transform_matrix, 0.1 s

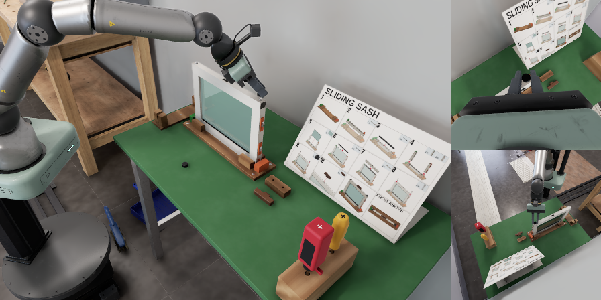R 785 118 282, 61 21 -77, 33 -94 0, 18. Base. Camera 834 -702 742, -14 76 -63, 98 18 0
matrix: 0.721 0.334 0.607 0.785 0.258 -0.942 0.213 0.118 0.643 0.003 -0.766 0.282; gripper: 0.018
base: 0.000 0.000 0.000

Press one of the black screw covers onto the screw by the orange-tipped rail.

matrix: 0.717 0.334 0.611 0.786 0.253 -0.942 0.219 0.119 0.649 -0.002 -0.761 0.274; gripper: 0.000
